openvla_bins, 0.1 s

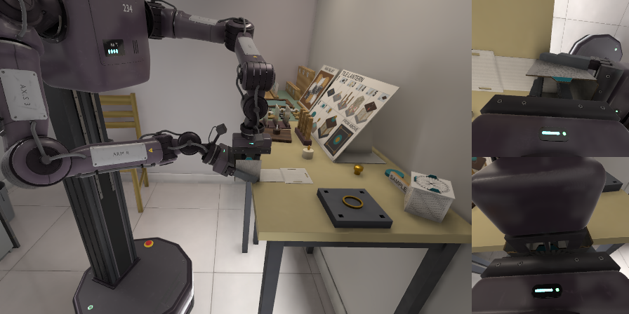R 49 44 759, 89 39 23, 3 45 -89, 83. L 42 46 758, -3 89 45, -100 -2 -4, 26. Base. Camera 1299, 3 -89 -45

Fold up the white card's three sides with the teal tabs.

128 128 128 128 128 128 193 128 128 128 128 128 128 61 128 128 128
